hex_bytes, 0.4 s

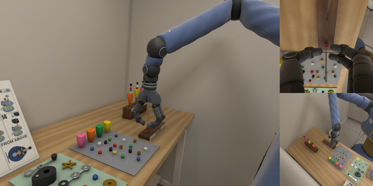R 58 334 792, 1 100 0, 88 -1 -47, 18, tips 0 -22 159, 15 20 161, -15 18 160. Base. Camera 393, 2 22 97, 100 -7 0

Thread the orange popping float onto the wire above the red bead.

800800800800800800B8D8007C27F180084A7F5800846800800800800
